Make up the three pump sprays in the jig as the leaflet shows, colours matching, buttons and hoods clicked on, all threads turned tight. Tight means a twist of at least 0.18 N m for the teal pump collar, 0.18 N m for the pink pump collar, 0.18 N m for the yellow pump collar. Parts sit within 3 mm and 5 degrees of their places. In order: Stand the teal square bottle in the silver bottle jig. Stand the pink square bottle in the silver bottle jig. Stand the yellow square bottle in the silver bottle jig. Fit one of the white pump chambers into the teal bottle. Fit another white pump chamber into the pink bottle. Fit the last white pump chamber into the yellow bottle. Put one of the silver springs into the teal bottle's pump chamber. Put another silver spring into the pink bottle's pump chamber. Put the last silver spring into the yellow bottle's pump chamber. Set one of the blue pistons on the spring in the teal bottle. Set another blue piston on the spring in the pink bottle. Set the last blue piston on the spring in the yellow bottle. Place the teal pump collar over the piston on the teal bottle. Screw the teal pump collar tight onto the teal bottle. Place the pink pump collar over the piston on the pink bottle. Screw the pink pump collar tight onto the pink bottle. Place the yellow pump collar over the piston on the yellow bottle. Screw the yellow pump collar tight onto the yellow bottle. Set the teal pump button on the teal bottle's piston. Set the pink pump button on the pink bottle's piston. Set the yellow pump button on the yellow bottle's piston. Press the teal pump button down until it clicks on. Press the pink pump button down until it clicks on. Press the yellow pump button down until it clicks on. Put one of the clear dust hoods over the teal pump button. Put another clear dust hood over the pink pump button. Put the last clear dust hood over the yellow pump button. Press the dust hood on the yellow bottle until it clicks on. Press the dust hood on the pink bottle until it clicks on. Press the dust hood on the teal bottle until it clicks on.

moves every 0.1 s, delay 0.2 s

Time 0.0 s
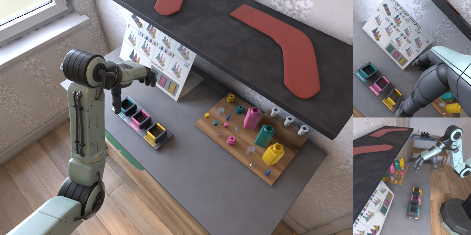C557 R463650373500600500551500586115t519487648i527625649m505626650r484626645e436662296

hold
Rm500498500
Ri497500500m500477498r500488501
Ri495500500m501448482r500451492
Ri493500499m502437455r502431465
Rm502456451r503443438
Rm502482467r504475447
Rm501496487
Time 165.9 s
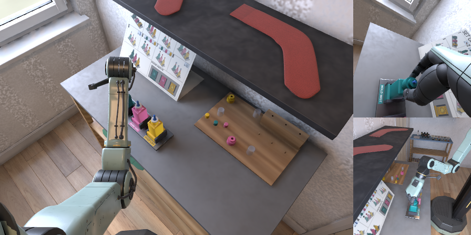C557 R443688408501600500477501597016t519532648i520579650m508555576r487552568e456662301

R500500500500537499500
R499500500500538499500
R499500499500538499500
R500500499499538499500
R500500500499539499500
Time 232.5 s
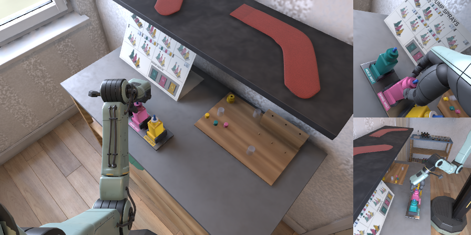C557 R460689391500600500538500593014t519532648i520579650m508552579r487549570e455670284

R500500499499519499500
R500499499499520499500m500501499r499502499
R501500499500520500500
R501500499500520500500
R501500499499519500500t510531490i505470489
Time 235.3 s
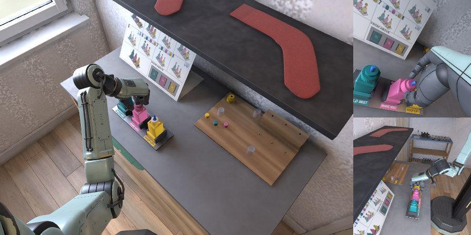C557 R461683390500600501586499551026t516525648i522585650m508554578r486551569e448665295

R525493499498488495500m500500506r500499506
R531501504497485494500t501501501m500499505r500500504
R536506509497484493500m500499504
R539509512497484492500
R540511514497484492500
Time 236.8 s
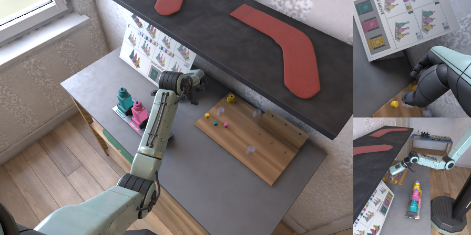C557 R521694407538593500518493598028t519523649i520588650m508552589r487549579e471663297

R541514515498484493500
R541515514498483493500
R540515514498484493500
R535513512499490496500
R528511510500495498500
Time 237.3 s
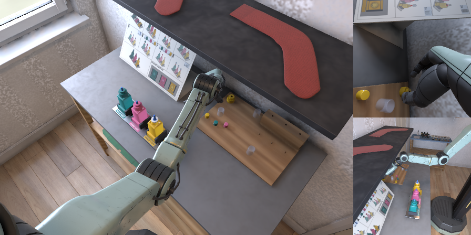C557 R547703416550586509484499599028t519523649i520588650m508552589r487549579e486653306

R516506506500498499500
hold
hold
R499500500
R500501501
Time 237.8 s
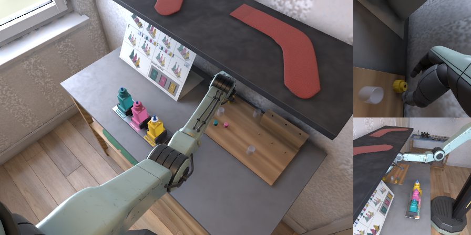C557 R555706418551585511479500598028t519523649i520588650m508552589r487549579e492647310

R503507501
R506513501
R506517501
R504516501
R502513500
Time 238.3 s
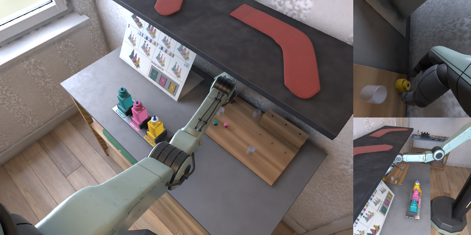C557 R557711419551585511479500598028t519523649i520588650m508552589r487549579e494645311

R501509500
R500504500
R500501500
hold
hold
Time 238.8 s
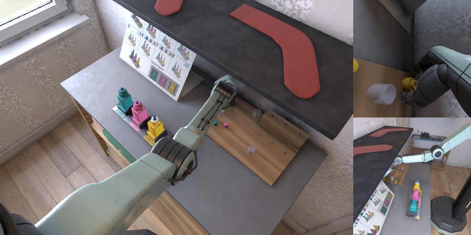C557 R557715419551585511479500598028t519523649i520588650m508552589r487549579e495643313

Rt500503500i500499500
Rt500506500i500496500
Ri500496500
Rt500505500i500496500
Rt500505500i500496500
Rt500505500i500495500
Rt500505500i500495500
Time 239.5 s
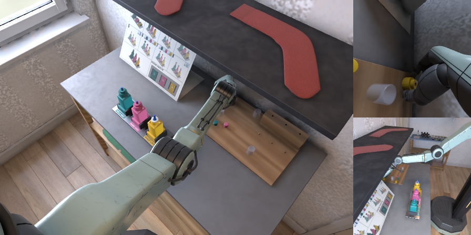C557 R557715419551585511479500598019t520530649i520584650m508552589r487549579e495643313

Rt500504499i500496499
Rt500509497i501492498m500500497r500500497
Rt501513496i502488497m500500496
R500498499r500500496
R495490497t501512497i502487497m500500496r500500497
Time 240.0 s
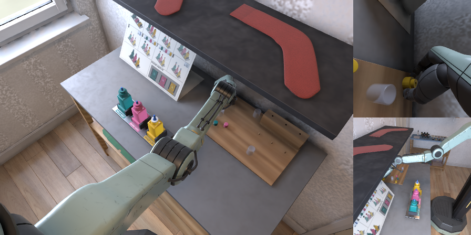C557 R557715419551585511479500598016t519533649i520582650m508553588r487549579e495643313

R490480494500499500500m500500496r500500497
R483477490500498500500m500500496r500500497
R476480486500497500500m500500496r500501497
R471483484500497500500m500500496r500501497
R468482482499496500500
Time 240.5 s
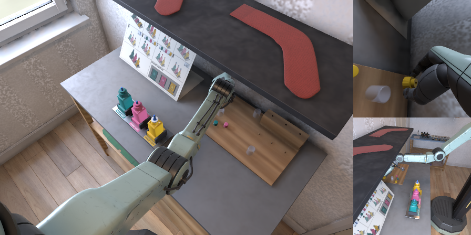C557 R553708417551585512478500598014t520534648i520582650m508553582r487549573e491650307

R464481479499495500500m500501497r500501497
R460481477500495500500
R457481476500495501500
R456480476499495501500r500501499
R456480475499495500500
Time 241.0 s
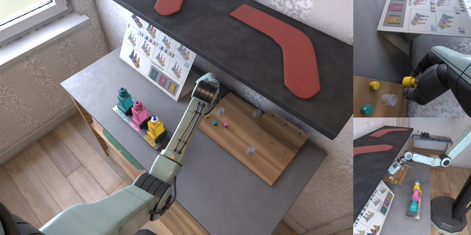C557 R532696405550585517469499595015t520534648i520582650m508554576r487551568e477665291

R455480475499495500500
R456480475499495501500
R456480476499495501500
R456481475499495500500
R456481475499495500500
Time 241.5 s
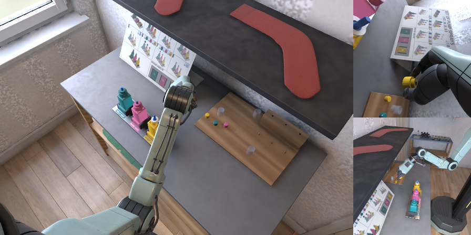C557 R508685391548585522460499592015t520534648i520582650m508554576r487551568e467671280

R455482475499495501500
R459484477499496501500
R465489481499497500500
R476494488
R490498495
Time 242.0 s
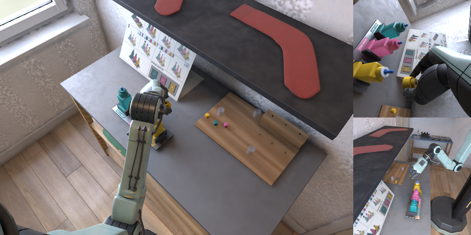C557 R484675378546585526452499588015t520534648i520582650m508554576r487551568e460674270

R498500499
hold
hold
R497506497501500500500
R495511494503500500500
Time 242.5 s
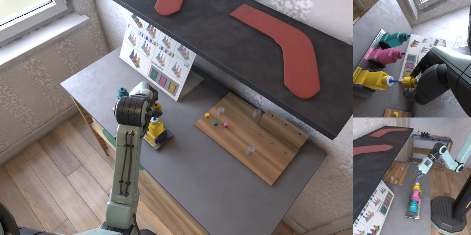C557 R480674376546585526451500587015t520534648i520582650m508554576r487551568e459674270

R494515494
R494516495
R496514497
R499511500
R500508500
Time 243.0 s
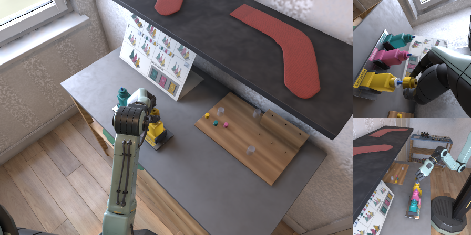C557 R477680374546584528452498587015t520534648i520582650m508554576r487551568e458676262

R501506499500498500500
R501505499500493500500
R501504499500487500500
R501504498500484500500
R501504498500482500500
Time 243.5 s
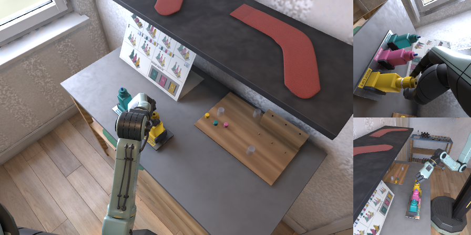C557 R477685374544584531445498584015t520534648i520582650m508554576r487551568e458676259

R501503498500481500500
R501503499500481500500
R502504499500482500500
R502503499500483500500
R501502500500489501500
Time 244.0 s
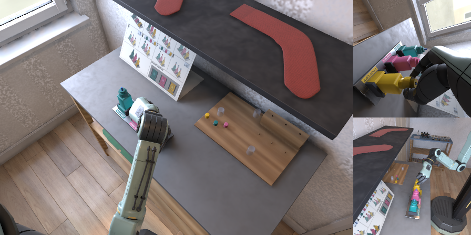C557 R477686373531584545420498560015t520534648i520582650m508554576r487551568e460676262

R500503500
R500502500499500500500
hold
hold
R499500500500509500500
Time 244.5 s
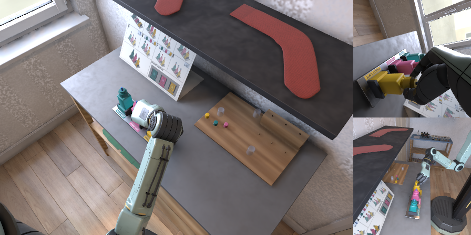C557 R477688373525584548413498549015t520534648i520582650m508554576r487551568e462675264

R498500501500516500500
R497500500500518500500
R498500501500519500500
R499500501500519500500
R499500501500519499500
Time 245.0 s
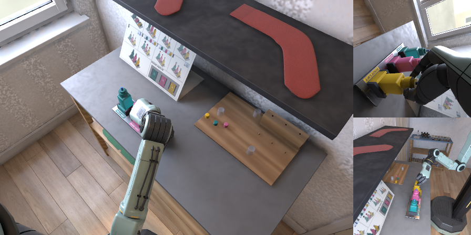C557 R477688373535584541426498567015t520534648i520582650m508554576r487551568e459676259

R499500501501519499500
R498500501501518500500
R498500501500518500500
R499500502500518500500
R499500502500518500500
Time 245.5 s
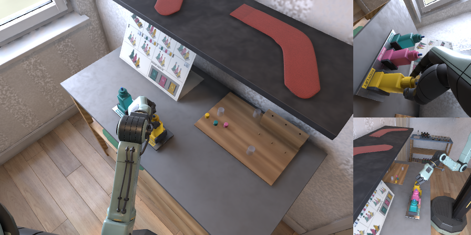C557 R477688373547584526454498589015t520534648i520582650m508554576r487551568e456676258

R499500502500519499500
R499500502500519499500
R499500502500518500500
R499500502500518500500
R500500502500518500500
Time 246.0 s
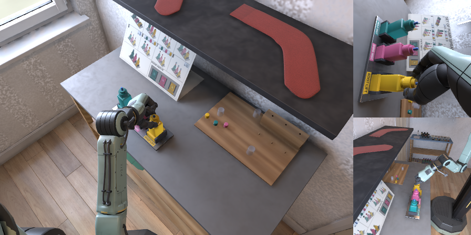C557 R476688374553584508488498599015t520534648i520582650m508554576r487551568e455676263

R500500502499518500500
R500500502499519500500
R500500502500519500500
R500500502500518499500
R500500502499518499500
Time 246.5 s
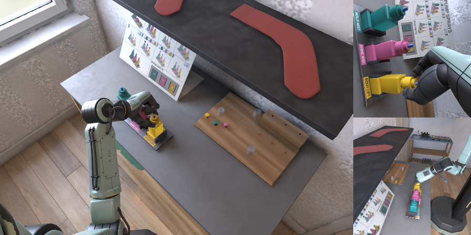C557 R476688374553584489524498597015t520534648i520582650m508554576r487551568e452674274

R500500502499518500500
R501500502500518500500
R501500502500519500500
R501500502500519500500
R501500502500518500500
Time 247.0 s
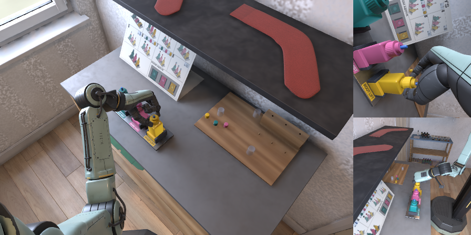C557 R476688374546584471556498583015t520534648i520582650m508554576r487551568e449669286

R501500502500518500500
R501500501499518500500
R501500501499511500500
Rt502511498i502486497
R500500499
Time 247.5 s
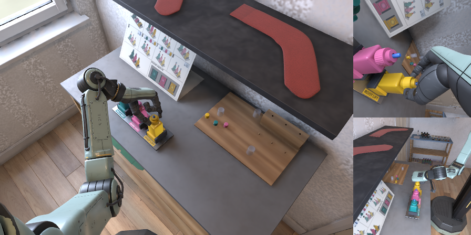C557 R476688375534584457580498560015t520534648i520582650m508554576r487551568e447664297

hold
hold
R500501500500498500500t501509498i501490498
R500501499501495501500t500503499i500497499
R500500498502489502500t500499500i500501500
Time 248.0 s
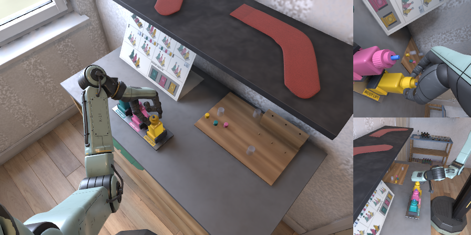C557 R476688375534584457581498559015t520533649i520581650m508554576r487551568e447664297

R500500497503484503500
R500500497503483504500t500499500
R500500498503483504500t500499500i500501500
R500500499503483504500t500497500i500503500
R500499498503483504500t500496500i500504500
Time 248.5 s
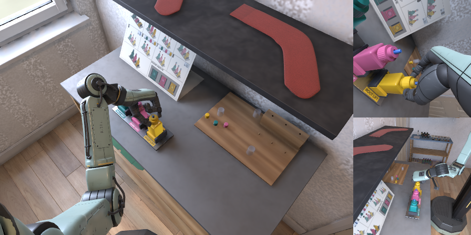C557 R476688374538587470564499577018t520532649i520583650m508554576r487551568e450669286

R501499498503483504500t500497500
R501500498502483505500t500497500i500501500m500499505r500498505
R501500498502483505500i500499500m500500507r500499506
R501499498502484505500t500499500m500500507r500499506
R501499498501484505500m499500507r500499506
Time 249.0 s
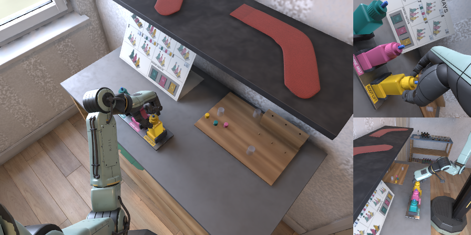C557 R476688374538591487535499594024t520527649i520587650m508553579r487550570e454673275

R501500499501483505500m499499506r500499506
R502500499501483505500m500500503r500499504
R502500499500483505500m500500502
R501499499499484506500m500500502
R501499500499484506500
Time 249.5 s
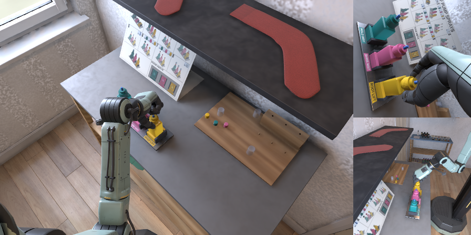C557 R477688374533594499507499600024t520527649i520586650m508552588r487549579e456675269

R501500500500483505500
R502500499499483505500
R502500499498484505500
R501500500498484505500
R501500501498483505500
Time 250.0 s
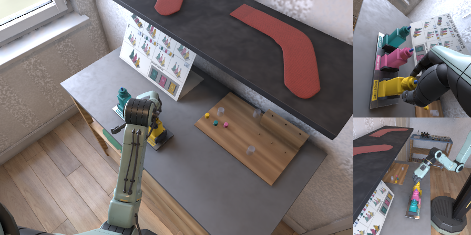C557 R477688374521597507472500596023t520527649i520586650m508552589r487548579e461674271

R502500500497483505500
R502499500497484504500
R501499501497484504500
R501500501497483504500
R501500500496483504500
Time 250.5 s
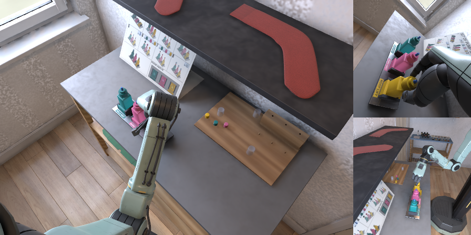C557 R477688374511599508443500582023t520527649i520586650m508552590r487548579e467672278

R501500500496484504500
R501499501496484504500
R501499501496483503500
R500500501496483502500
R500500501497489502500
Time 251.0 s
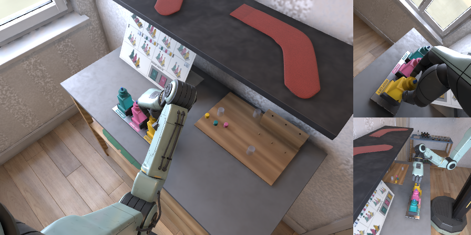C557 R477688374503600504422500562023t520527649i520586650m508552590r487548579e472668286

hold
hold
hold
R499500500500498499500t500504500i500496500
R499500502500496499500t500505500i500495500
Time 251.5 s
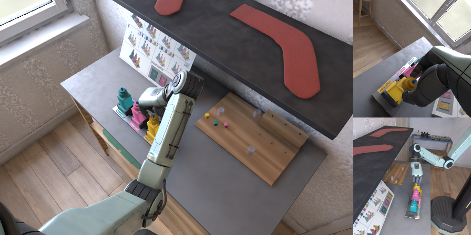C557 R477687375500600500413500548023t520527649i520586650m508552590r487548579e475665292

R499500502500497500500t500505500i500495500
Rt499504500i500495500
Rt500502499i500497499
R500500500500502500500t500507498i501492498m500500498r500500498
R500501500500503500500t501513497i502487497m500500496r500500496
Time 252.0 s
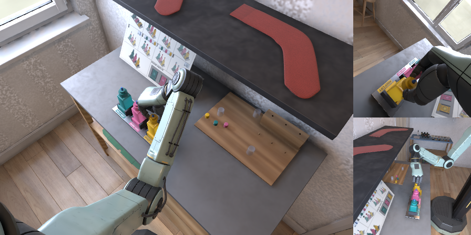C557 R477687375500600500411500545017t520531649i520582650m508552590r487548579e475664294

R500500500500506500500t501515496i502485496
R500500500500516500500t501516496m500500496r500500497
R501500500500528500500m500500496r500500497
R500500499500536500500t502515497m500500496r500500497
R500500499500541500500t503515497m500500496r500501497
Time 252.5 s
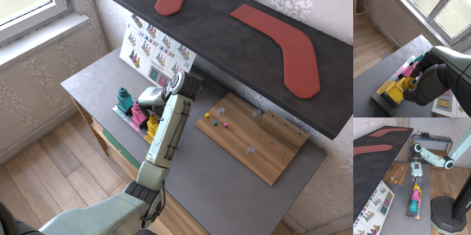C557 R477688375500600500421500561015t519532648i520580650m508552584r487549575e472667288

R500500500501542500500m500500496r500501497
R500500500501541499500
R500500500500539499500m500501497r500501497
R500500500500538499500
R500501500500537499500
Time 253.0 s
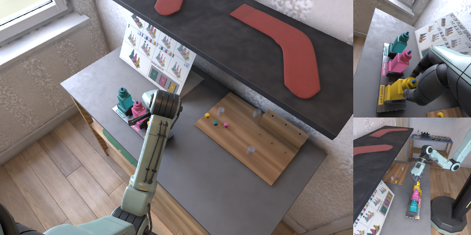C557 R477688375500600499485501599015t519532649i520580650m508552578r487550570e463673274

R500500500500537499500t504516496m500501499r500502499
R500500500500538499500
R500501500500539499500
R499501500500539499500
R499500500500540500500
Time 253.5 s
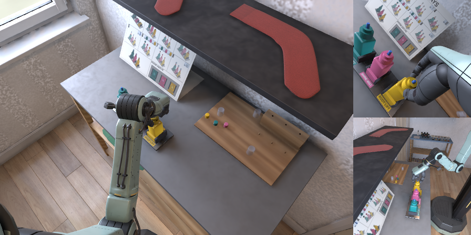C557 R477688375499600500548501588016t519532649i520580650m508554576r487552568e458674273

R499500500499540500500
R499501500499536499500
R499500500499526499500
R500500500499512500500
R500500500499503500500
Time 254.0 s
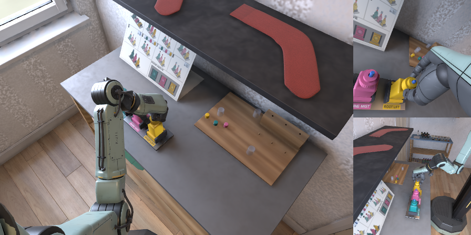C557 R477688375500600501596500529016t520532648i520580650m508554576r487552567e453670285

hold
hold
hold
R500500500500498500500t501508499i501493499
R500500500500494500500t500499500i500499500
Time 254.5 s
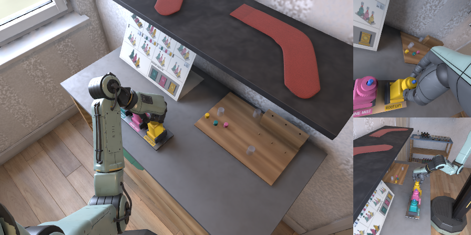C557 R477688375500600500597500523016t520532648i520580650m508554576r487552567e453669286

R500500500500486500500i500501500
R500501500500477500500
R500500500500468500500t500500499i500501500
R500500500500462500500t500499500
R500500500500460501500t500497500i500503500
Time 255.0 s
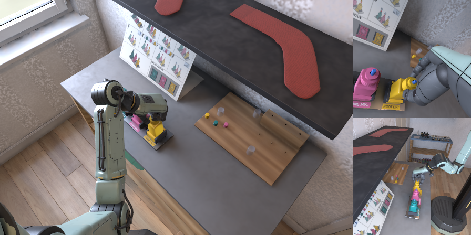C557 R477688375500600500584500555019t520530648i520582650m508554576r487552567e455672279

R500500500500461501500
R500500500501462500500t500498500m500500501r500500501
R500500500501463500500m500499506r500498505
R500500500501463501500t500499500m500500507r500497508
R500499501500463501500m500500507r500497508
